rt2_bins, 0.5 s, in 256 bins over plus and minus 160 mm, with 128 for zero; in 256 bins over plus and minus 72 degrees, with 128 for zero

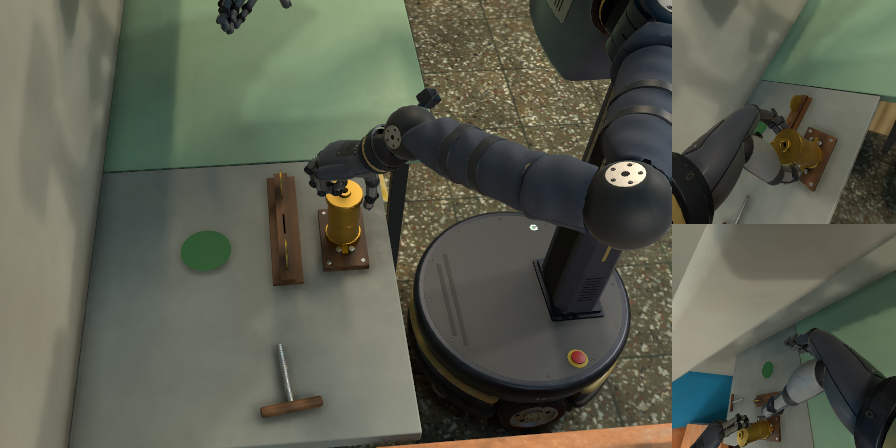R 600 -81 254, 7 96 -29, 91 -18 -38, 96, tips 15 -12 123, 21 106 124, 4 106 125, -13 107 122, -28 104 102. L 479 218 124, -1 0 -100, -81 58 1, 63, tips 15 -7 124, 24 -85 125, 6 -86 125, -10 -40 66, -21 -39 59. Camera 593 1014 1057, -8 -62 -78, -99 11 1

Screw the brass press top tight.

0 128 128 128 128 128 128 0 128 128 128 128 128 128 128 128 128 128 128 128 128 128 128 129 128 128 128 128 210 86 128 128 128 128 128 128 128 128 128 128 128 128 128 128 128
